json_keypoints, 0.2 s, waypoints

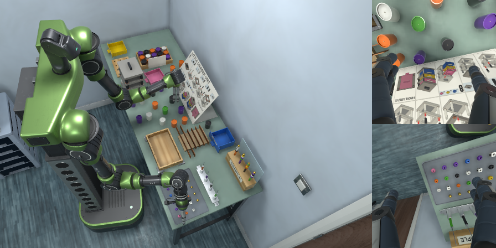R 459 -385 178, 0 1 -100, -9 100 1, 126, tips 0 -75 146, 12 74 147, -12 74 147. L 534 381 176, 0 1 -100, 9 100 1, 126, tips 0 73 146, 12 -71 147, -12 -72 146. Base. Camera 324 -793 1669, 14 52 -84, 99 -15 7
{"right": {"points": [458.8, -385.2, 298.4, 465.0, -457.4, 178.1, 452.3, -311.8, 178.8], "thumb": [0.0, -74.9, 145.6], "index": [11.5, 73.7, 146.7], "middle": [-11.5, 73.7, 146.7]}, "left": {"points": [534.0, 380.7, 296.1, 540.0, 454.2, 176.5, 527.1, 308.7, 175.6], "thumb": [0.0, 72.8, 145.6], "index": [11.5, -71.5, 146.7], "middle": [-11.5, -72.2, 146.3]}, "base": [0.0, 0.0, 0.000]}

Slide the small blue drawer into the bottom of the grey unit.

{"right": {"points": [459.3, -384.6, 298.7, 464.6, -456.6, 178.2, 452.6, -311.0, 179.2], "index": [11.5, 73.6, 146.8], "middle": [-11.5, 73.6, 146.8]}, "left": {"points": [533.8, 381.4, 295.7, 540.3, 455.1, 176.2, 527.2, 309.6, 175.1], "thumb": [0.0, 72.8, 145.5], "index": [11.5, -71.8, 146.4], "middle": [-11.5, -72.3, 146.3]}, "base": [19.5, -110.8, -0.066]}
